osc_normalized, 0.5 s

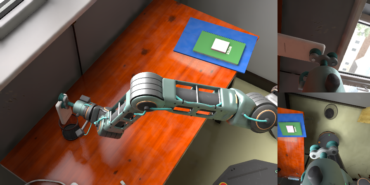R 459 -239 414, 0 1 -100, -42 -91 -1, 40. L 396 834 245, 64 77 -1, 0 1 100, 0. Camera -454 756 1414, 56 -14 -81, -26 -96 -1

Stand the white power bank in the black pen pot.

[0.000, 0.000, 0.000, 0.000, 0.000, 0.000, -1.00, -0.018, -0.009, -0.213, 0.019, -0.010, -0.010, 1.00]
